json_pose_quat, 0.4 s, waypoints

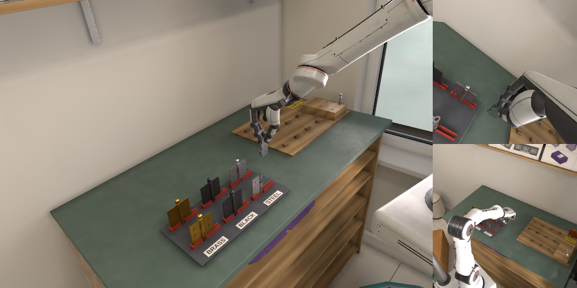R 577 221 137, 9 1 -100, 97 23 9, 0, tips 21 56 176, 34 75 178, 9 75 178, -14 61 79, -31 59 72. Base. Camera -154 782 671, 76 -39 -51, -51 -85 -11
{"arm": {"position": [0.577, 0.221, 0.137], "rotation": [0.030, 0.620, 0.783, 0.031], "gripper": 0.000, "thumb": [0.021, 0.056, 0.176], "index": [0.034, 0.075, 0.178], "middle": [0.009, 0.075, 0.178], "ring": [-0.014, 0.061, 0.079], "little": [-0.031, 0.059, 0.072]}, "base": [0.000, 0.000, 0.000]}

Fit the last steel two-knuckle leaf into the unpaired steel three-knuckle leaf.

{"arm": {"position": [0.493, 0.278, 0.130], "rotation": [0.025, 0.620, 0.784, 0.027], "thumb": [0.023, 0.074, 0.170], "index": [0.032, 0.066, 0.175], "middle": [0.008, 0.066, 0.173], "little": [-0.030, 0.059, 0.073]}}
